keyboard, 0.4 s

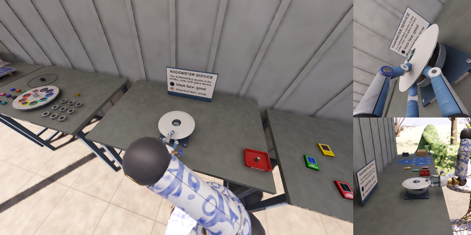R -23 574 395, 29 -1 96, 2 100 1, 0, tips 0 -8 145, 4 4 145, -3 5 144. Base. Head 17 48. Camera 673, 0 74 67, 100 0 0

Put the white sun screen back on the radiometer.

> a1 f8 z53
